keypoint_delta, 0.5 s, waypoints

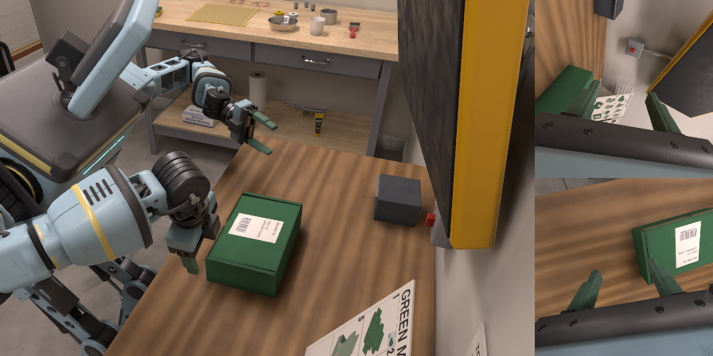R -109 616 594, 6 97 25, 28 -25 93, 70. L 22 626 1013, 73 13 -67, 14 -99 -4, 70. Base. Camera 803, 2 60 80, 100 -3 0

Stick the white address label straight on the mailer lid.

R501500501499501500499501500 L500500501501499501501499501 B500500500
